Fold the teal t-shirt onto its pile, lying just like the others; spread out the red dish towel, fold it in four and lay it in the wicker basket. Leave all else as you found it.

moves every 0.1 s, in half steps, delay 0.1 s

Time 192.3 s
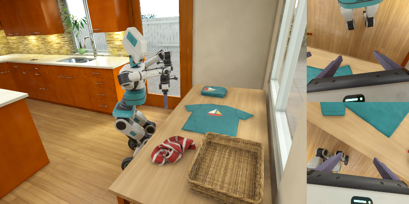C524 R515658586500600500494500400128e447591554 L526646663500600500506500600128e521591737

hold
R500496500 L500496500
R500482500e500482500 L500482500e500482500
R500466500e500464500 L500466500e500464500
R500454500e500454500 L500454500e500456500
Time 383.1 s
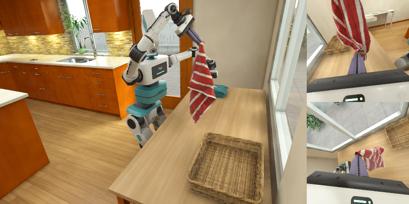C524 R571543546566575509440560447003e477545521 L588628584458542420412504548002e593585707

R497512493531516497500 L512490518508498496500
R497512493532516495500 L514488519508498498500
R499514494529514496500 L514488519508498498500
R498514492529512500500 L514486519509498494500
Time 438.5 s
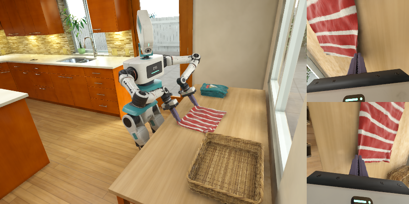C524 R538686563543588480570453446002e473612513 L585686624549586489430547554003e592596687

R498496499500500500512 L502496501500500500519
R498494496 L502494504
R496492492500500500504 L504492508500500500504
R487494487 L512494515
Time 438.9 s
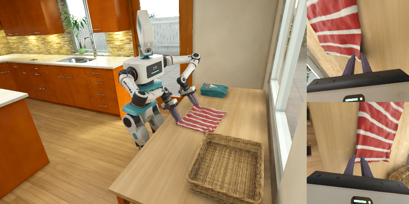C524 R537685563543588480570453446026e472611512 L585685624549586489430547554026e592596687

R480496479 L516496523
R474498475 L517498531
R473498472500500500505 L520498535500500500505
R478494475502504504500 L518494527502504504500
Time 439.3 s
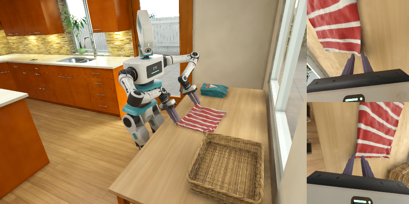C524 R533684558543588480570453446031e466609510 L588684630549586489430547554031e591595695

R486490481506508509505 L514488515506508509505
R493480486507512512500 L513480509508510513500
R497468486508512513503 L513470506508512513503
R500462490508512513500 L512464503507512512500
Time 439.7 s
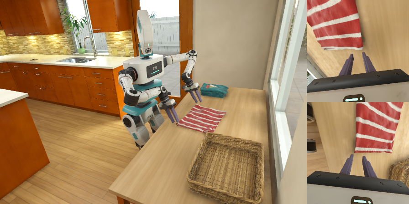C524 R530681554536591481569460440039e461606508 L592681633542590489431539560039e588592705

R503464492507510512500 L507462500505510511500
R504472493503508509500 L506470499506506509500
R505478496503506507500 L506478499504504505500
Re506484499 L504488498
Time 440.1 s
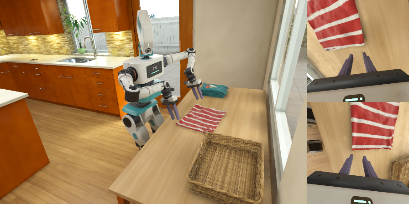C524 R531674552527595483568468434038e463601508 L593674634534593491432532566039e586587710

R500496500
L500500500502500501500
hold
hold
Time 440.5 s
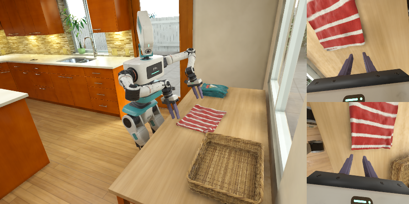C524 R531673552527595483567469433038e464599508 L593673634534594491432531567039e585588710

R501500503503504499503 L505498496500504500503
R504496505504510501500 L512494489502510501500
R506494509506516499500 L518492481503516502500
R508492513508520498505 L522490474504522501505
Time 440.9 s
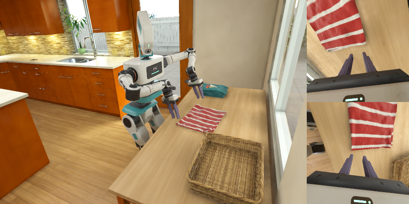C524 R531672553526595484564470429038e464599508 L595672632533594490436530571039e585587710

R509492516510524500500 L525490466506526502500
R512494518510528500500 L528488459505530503500
R515494520511530498500 L528490456505532503500
R514496522513530499504 L525492456506532502504
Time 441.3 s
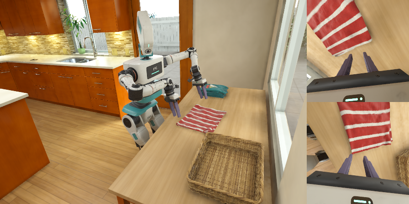C524 R534671556524596486549476416043e468600509 L601670624528595488451525584044e587585705

R516496523513528499500 L521494454508530503500
R518496524511528498500 L518496452508530503500
R519498525511530498500 L518498452506530502500e508490452
R519500525510530500504 L515498452505532503503e506490456
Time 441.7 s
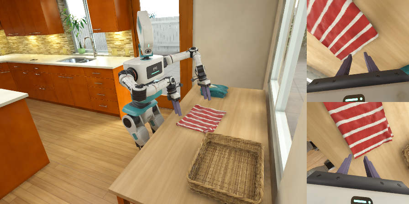C524 R537670562522597489528483406047e473601511 L606669614523596488472519594048e589584696

R519500525512528501500 L512498450505532503500
R521498526513528499500 L510500449506530502500
R521500529511530498500 L509500451507530500500
R523502530508530498500e534502521 L508502450506532499500
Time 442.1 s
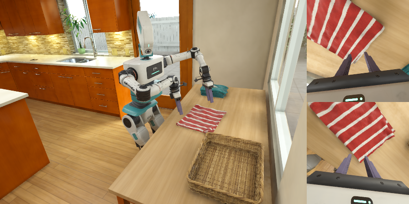C524 R542669567520598493506492401051e479603514 L608668603518598487494514599051e591582685

R526504530506530499500 L505504446506532499500
R527506531503532499503 L500508442506530499503
R529510532503532499500 L497512440504530498500
R532512534503530499500 L497514437504532498504
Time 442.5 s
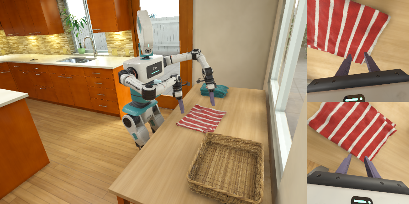C524 R547671574518598492482495402051e487605520 L609670591515598488517509598051e591583673

R533516537503530499500 L494516433505532496500
R534518535503532499500 L491520431505532496500
R537520537504532498500 L488522429504530498500
R539522539506530499500 L486524428504530498500
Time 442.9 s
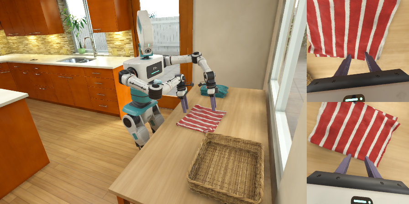C524 R555674582516598490459497409054e497608528 L608674576514598489541505591055e589587658

R536520536503526499500 L486524432504528498500
R530518530503524499500e530506537 L486520442502524497500
R523514523503518499500 L490516457502518497500
R518508517501512498500 L493512471501512498500
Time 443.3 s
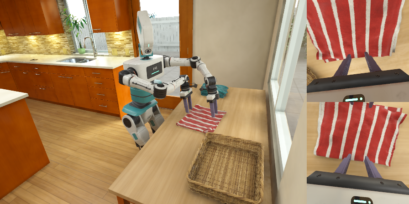C524 R562679590514598489442499419054e504611538 L605679563513599489558501582055e583594643

R509504508501506498500 L497504483
L499500494498502499500
hold
R500500500
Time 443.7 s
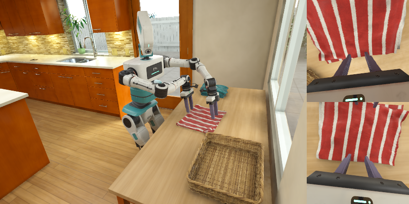C524 R563680591514598489439500421054e506612540 L604679560513598489561501579055e581596639

hold
R500504500 L500504500
R500508500 L500510500
R500514500 L500516500
R500520500 L500518500
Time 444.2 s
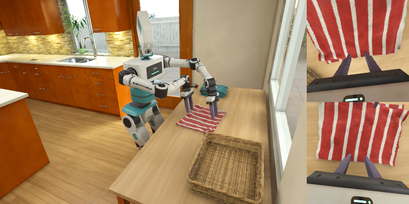C524 R563680591514598489439500421054e506612540 L604680560513598489561501579055e581596639

R500524500 L500522500501500498500
R502524501 L502524501
R502524501 L502524501
R500520500 L502520501
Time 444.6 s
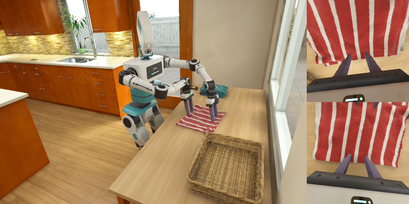C524 R564685591514598489439500421054e506615541 L604685560514598489561500579055e580599638

R500514500 L500514500
R500510500 L500510500
hold
R500502500
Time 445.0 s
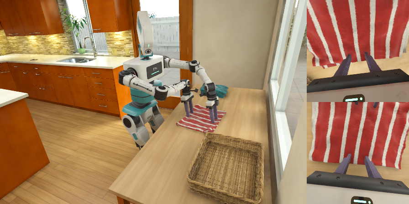C524 R564689591514598489439500421054e505616541 L604688560514598489561500579055e580601638

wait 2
R500502500 L500502500
R500504500 L501506498
R500504500 L501508498
R500504500 L501508498
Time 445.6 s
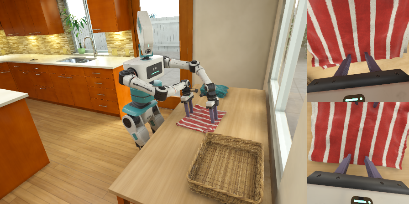C524 R564689591514598489439500421054e505617541 L604689560514598489561500579055e580601637

R500504500 L501510498
L501512498
R501506498
hold
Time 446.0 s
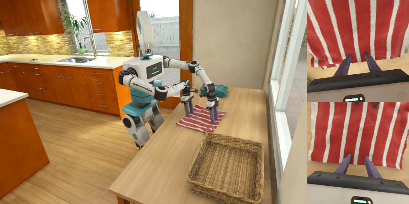C524 R564690591514598489439500421054e505617541 L605690560514598489561500579055e580602637

L500512500
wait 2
R501506498500500500494 L500512500500500500494
hold
R501508498
hold
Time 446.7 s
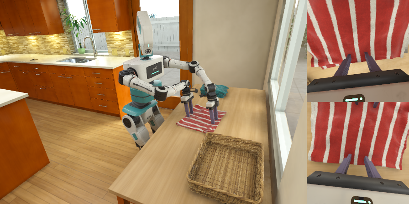C524 R564690591514598489439500421049e505617541 L605690560514598489561500579055e580602637

R500506500 L500510500
hold
R501508498500500500493 L500512500502500501492
hold
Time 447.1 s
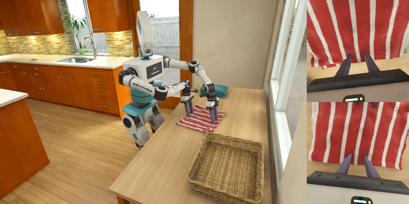C524 R564690591514598489439500421049e505617542 L605690559514598489561500579049e580602637

R500506500
hold
R501508498502500501492 L501512503500500500493
hold
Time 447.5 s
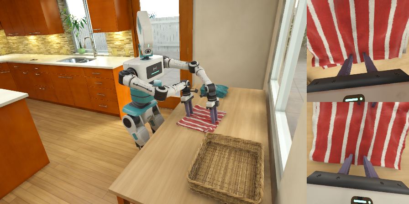C524 R564690591514598489439500421042e505617542 L605690559514598490561500579042e579602636

L501510503
hold
R499506497500500500493 L501512503500500500493
hold
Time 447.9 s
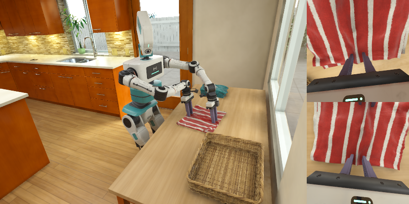C524 R564690591514599490439500421034e505617541 L605690559514598489561500579035e579602637

hold
R500508500
R500508500499500502493 L501510503502500501492
hold
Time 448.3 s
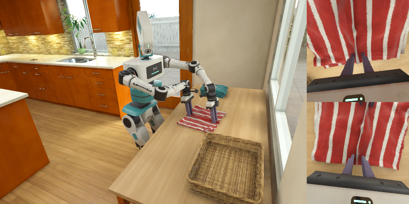C524 R564690591514598490439501421028e505617541 L605690559514598489561500579028e580602637

R501508498500500500500 L500512500
hold
R500508500500500500492 L499512502500500500493
hold
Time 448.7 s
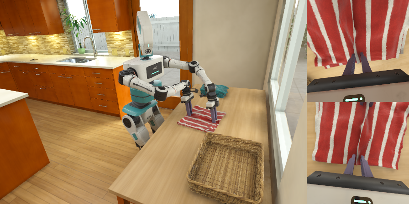C524 R564690591514598489439500421021e505617542 L605690559514598489561500579021e579602637

R500508500 L501510503
hold
R500508500500500500493 L501512503502500501493
hold
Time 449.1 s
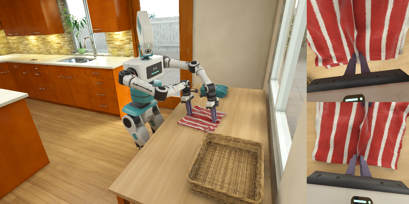C524 R564690591514598489439500421015e505617542 L605690559514598489561500579015e580602637

R500508500
hold
R500508500502500501495 L501512503502500501494
R500508500502500501495
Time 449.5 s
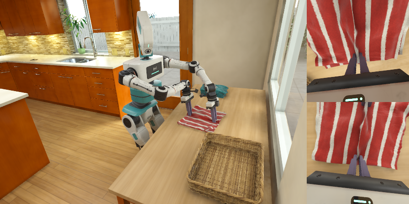C524 R564689591514598489439500421007e505617542 L605690559514598489561500579011e580602637

hold
L502514501
hold
L501512503
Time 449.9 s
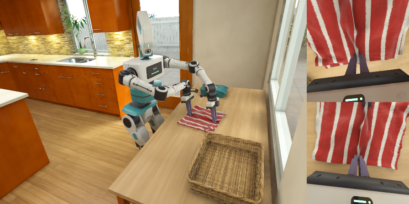C524 R564689591514598489439500421007e505617542 L605690559514599489561500579011e579602636

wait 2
R498506499 L501510503
R498504499 L501508503
L502506501
R498502499
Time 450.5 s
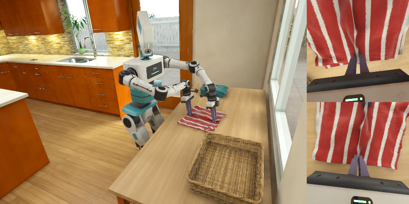C524 R564689591514598490439500421006e505617542 L605690559514598489561500579011e579602637

L499504502
R500500500
R500492500 L502494501
R500480500500500500490 L501480503
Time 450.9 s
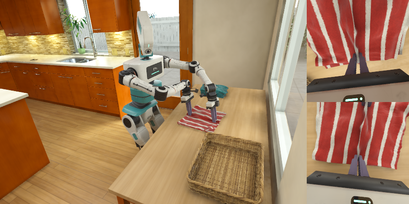C524 R564689591514599490439500421005e505617541 L605690559514599490561500579011e580602637

R501462498 L502462501
R499448497 L502448501
R498438499 L500436500
R500432500 L500430500
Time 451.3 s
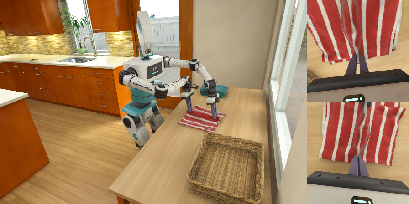C524 R564680591514598490439500421005e506614540 L605680560514599490561500579011e580598638

R500428500e509458501 L500428500
R500428500 L500430500500498500500
R500432500499498502500 L500432500500496500500
R498436499499494502500 L501434503500494500500
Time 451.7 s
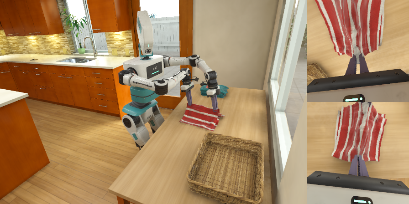C524 R564664591514598490439500421004e507605540 L605665560514598489560500580011e581589640

R495438494500484500500 L503438507500486500500
R490440486500476500500 L505440511500476500500
R484444477500474500500 L506444516500472500500
R480448472500472500500 L507448522502472501500
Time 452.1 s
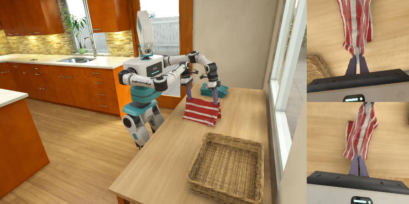C524 R562651589515598491450500413004e506599538 L605651561515598491549500587011e580582641

R478454468500472500500 L506454526502474501500
R478456468500474500500e469462467 L506456523500472500500
R481462470499474502500e470452473 L504464522500472500500
R486468471497472501500e474466478 L503468521498472499500
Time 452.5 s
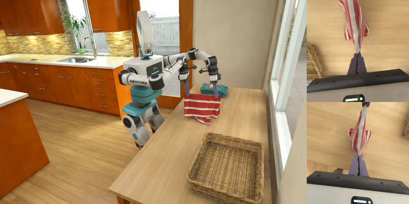C524 R558640582517598494469500405004e500593531 L607641566517598495530500595003e580576644

R489472473497472501500 L501472520497474501500
R490474472494472501500 L498474521497474501500
R490476472494474501500 L498476521496472499500
R491478470494474501500 L497476522496472499500
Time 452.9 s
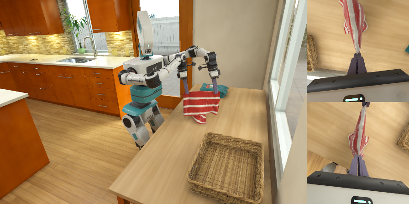C524 R555634576518598495490497401004e495588526 L607635571518598496510502599003e581572647

R492478468494472501500 L494480523494474501500
R494480469496472499500 L493480522494474501500e501478523
R494482469496474499500 L489482519496474499500
R494484469493474500500e476480486 L488484518496472499500
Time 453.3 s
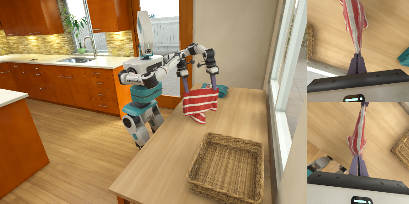C524 R554630569519598496511494401004e490586522 L605630576519598495489507599003e582568653

R496486471493472500500e473472486 L487488515497472501500
R497488472496472499500e475480488 L487488515497474501500
R499490470496474499500 L485490512496474499500
R499492470495474497500 L483490510494472498500
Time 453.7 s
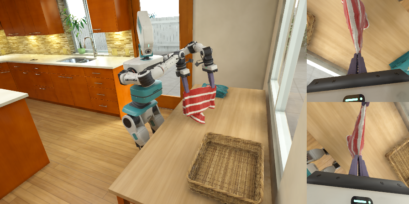C524 R553627563520598495531489405004e485582519 L602627579520598496469510595003e581565656

R500492471493474496500 L482492509495474497500
R500492471493474496500 L480492508495474497500
R500492471493472496500 L479492510495474497500
R503492471495472497500 L479492510495474497500
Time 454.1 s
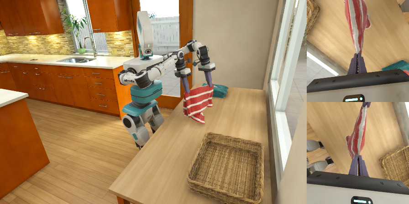C524 R553625556524597496548484414004e481583516 L598625581523597496451515586003e581562658

R506492470495474497500 L479494510495472497500
R507494468493474496500 L477494509495472497500
R507496468493474496500 L474496509495474497500
R507496471493474496500 L474496509493474496500
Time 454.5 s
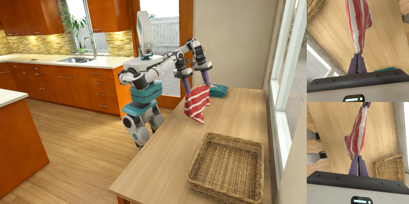C524 R554624550527596497564479426004e477584514 L593624583527596498435520573003e579559660

R508496474493476496500 L477496509495476497500
R507498476495480497500 L481498507497480498500
R505500482497484498500 L483500503497486498500
R503500488497488498500 L489500502498490499500
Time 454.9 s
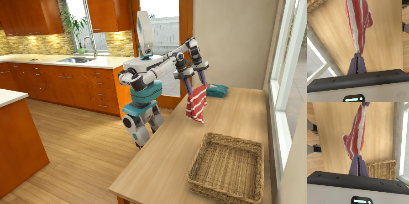C524 R556623544530595498575475439004e474586512 L588623585530595499424525561003e578557660

L493500503498494499500
R501500498
hold
hold
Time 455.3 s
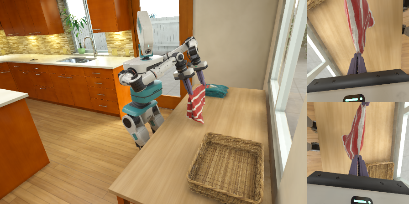C524 R556623543531595498577473442004e473586512 L587623585531595499423526558003e577556660

hold
hold
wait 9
R500500500502500501526
hold
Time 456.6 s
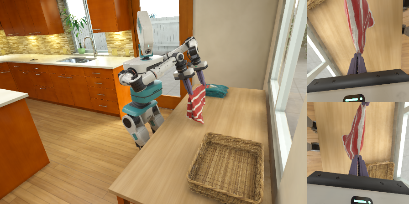C524 R556623543531595498577473442004e473586512 L587623585531595499423526558003e578556660

hold
hold
hold
hold
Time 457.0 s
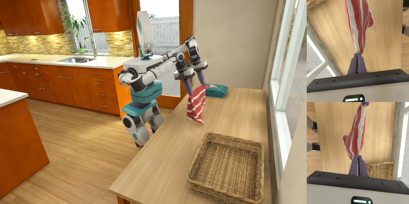C524 R556623543531595499577474442004e473586512 L587623585531595499423526558003e578556660

hold
hold
hold
hold
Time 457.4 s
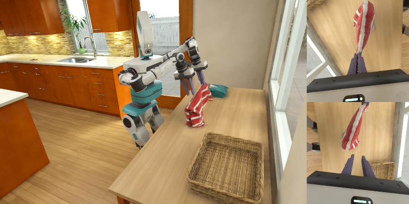C524 R556623543531595499577474442030e473586512 L587623585531595499423526558003e578556660

hold
hold
R497494498 L501494498
R491486492 L503486499
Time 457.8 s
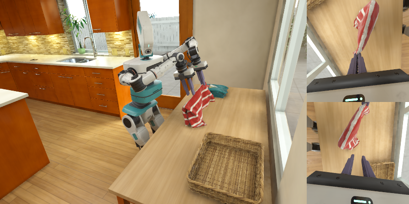C524 R556623543531595499577474442030e473586512 L587623585531595499423526558003e578556660

R487480487499500497504 L504476501497496501500e495486504
R488480485501502496500 L507466500494488501500e493482507
R490482486501504496500 L511460498490480500500
R491486484502506494500 L516458498487476501500
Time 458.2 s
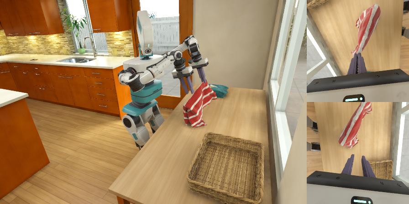C524 R554619540533594499576473441030e470585511 L589617585530595498419527552003e577554661

R491486484503506492500 L517456500486472500500
R490488486501506491500 L517458497486470500500
R492490487501504491500 L517460497484472502500
R493492488501504491500 L518460498484472502500
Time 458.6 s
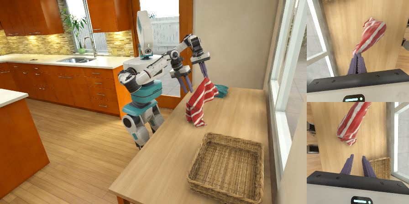C524 R552616537539592498572469438034e465585509 L592608584531595494410531531003e575551663

R495492489504506491500 L518462498486470500500
R496492492504506491500 L518466498486470500500
R496494492501506491500 L519466496484472499500
R498494496501506491500 L519466496484472499500
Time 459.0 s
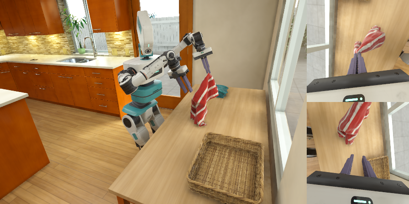C524 R551614535545589498567465434034e460587508 L596600584532594490406533507003e574549665

R498494496503506492500 L518468498484472502500
R497494498504506491500 L517468497484472502500
R500494500506508487500 L517468497484472502500
R502494501508508484500 L517468497483472503500
